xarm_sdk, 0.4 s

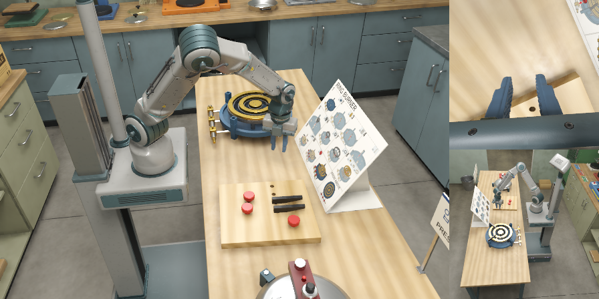R 504 -4 117, 0 0 -100, 89 -45 0, 28. Base. Camera 258 -1050 922, 4 80 -60, 99 -9 -5
arm.set_servo_cartesian([503.6, -4.5, 116.9, 179.9, -0.2, 63.4])
arm.set_gripper_position(218)
base.move(0.0, 0.0, 0.0)

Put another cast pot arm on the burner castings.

arm.set_servo_cartesian([488.0, -114.8, 98.2, 180.0, -0.3, 23.8])
base.move(-0.1, 0.0, 0.0)
